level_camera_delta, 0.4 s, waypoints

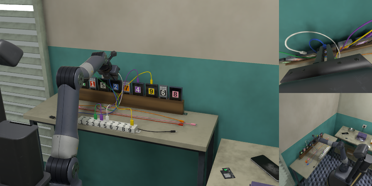R -154 618 1733, 27 69 67, 93 0 -37, 10. Base. Camera 1639, -1 38 92, 100 2 0

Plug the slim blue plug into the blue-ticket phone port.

R500497499498500501490
